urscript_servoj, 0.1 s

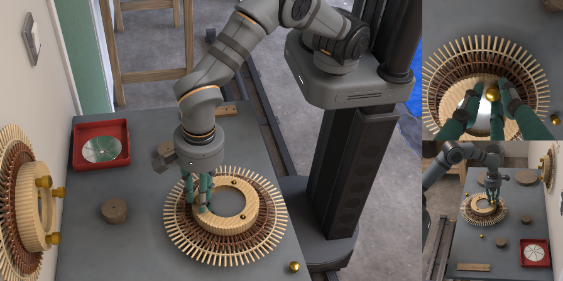R joints -76 43 46 83 -16 60 132, 467 385 98, 0 0 -100, 90 -44 0, 30. Torso joints 780. Camera 544 1011 886, -12 -71 -69, -99 16 0
servoj([-1.3209, 0.7579, 0.8012, 1.4439, -0.2783, 1.0453, 2.3110])
rq_move(194)
set_torso([0.780])

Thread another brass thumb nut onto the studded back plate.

servoj([-1.3199, 0.7566, 0.7989, 1.4440, -0.2789, 1.0480, 2.3089])
rq_move(188)
